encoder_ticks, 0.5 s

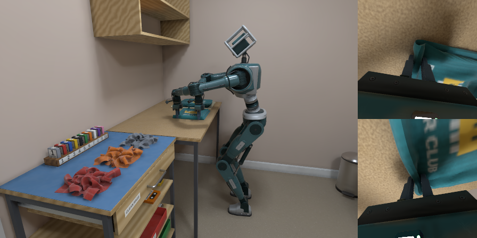R joints 84 -7 -107 84 -94 80 93, 357 90 818, 0 -12 -99, 0 -99 12, 19. L joints 78 22 -93 71 87 -73 -131, 541 88 818, 1 -14 -99, 1 -99 14, 20. Torso joints 376. Base. Camera -9 1807 1303, 29 -92 -27, -96 -29 -2
3001,1968,831,3007,975,2964,3102,19,2930,2302,985,2858,3034,1223,560,20,376,0,0,2048

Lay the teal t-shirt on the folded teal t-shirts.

3002,1980,827,3021,972,2963,3108,7,2928,2289,984,2849,3033,1221,566,7,375,0,0,2048
